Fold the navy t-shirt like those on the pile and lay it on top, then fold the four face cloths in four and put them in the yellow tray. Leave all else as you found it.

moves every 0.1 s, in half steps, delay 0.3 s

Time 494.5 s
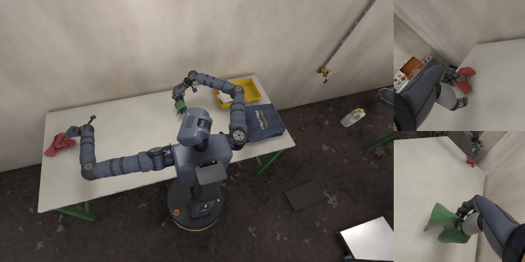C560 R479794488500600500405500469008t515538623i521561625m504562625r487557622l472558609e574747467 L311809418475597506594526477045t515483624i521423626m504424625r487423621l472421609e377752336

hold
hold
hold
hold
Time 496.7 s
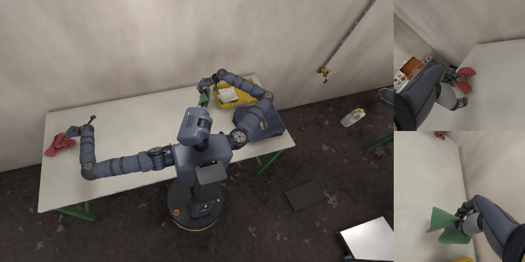C560 R525781495501600504403500523007t512538623i521560625m504562625r487557622l472558609e616739449 L311809418475597507594526477045t515483624i521423626m504424625r487423621l472421609e377751336

R586496511501526498500t505514495i500491497
R584496510501526498500r501498500
R584496510503526499500
R586498509503526497500
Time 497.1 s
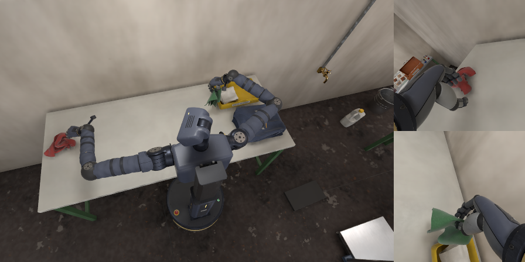C560 R544779498503600505410500543007t511538623i521559625m504562625r487556622l472557609e627741439 L311809418475597506594526477045t515483624i521423626m504424625r487423621l472421609e377752336

R586498509501526496500r500498499
R586496511501526498500l501499500
R586498511501526498500
R586500509501526498500
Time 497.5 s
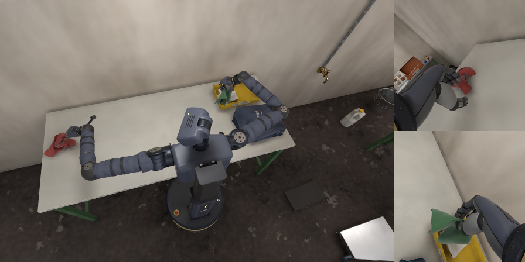C560 R563779500505600506420501560007t511538623i521559625m504561625r488556622l472557609e635744429 L311809418475597506594526477045t515483624i521423626m504424625r487423621l472421609e377752336

R586498509503528499500
R586498511503528499500
R586500511501526496500
R585500513501524496500
